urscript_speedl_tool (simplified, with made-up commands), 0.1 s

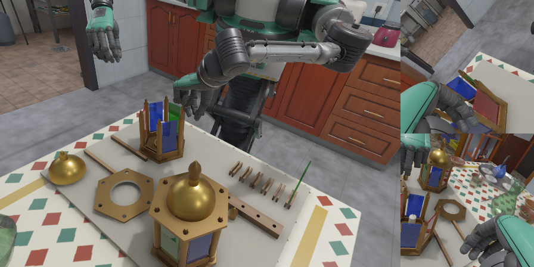R -226 270 721, 25 96 -9, 3 -10 -99, 30, tips 15 24 124, 21 69 126, 4 69 125, -12 70 122, -28 72 109. L 19 324 518, -2 100 2, 57 3 -82, 7, tips 15 -36 124, 24 -58 126, 6 -58 125, -10 -41 66, -22 -40 59. Base. Camera 515, 6 60 80, 99 -10 0

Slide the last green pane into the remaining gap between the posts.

right: speedl(in_tool([0.000, 0.000, 0.000, 0.00, 0.00, 0.00]), a=5)
right: rq_move(176)
right: set_thumb([0.000, 0.000, 0.000])
right: set_index([0.000, 0.000, 0.000])
right: set_middle([0.000, 0.000, 0.000])
right: set_ring([0.000, 0.000, 0.000])
right: set_little([0.000, 0.000, 0.000])
left: speedl(in_tool([0.136, 0.198, 0.017, -0.01, -0.05, -0.31]), a=5)
left: rq_move(236)
left: set_thumb([0.000, 0.000, 0.000])
left: set_index([0.000, 0.000, 0.000])
left: set_middle([0.000, 0.000, 0.000])
left: set_ring([0.000, 0.000, 0.000])
left: set_little([0.007, 0.005, 0.010])
set_base([0.000, 0.000, 0.00])
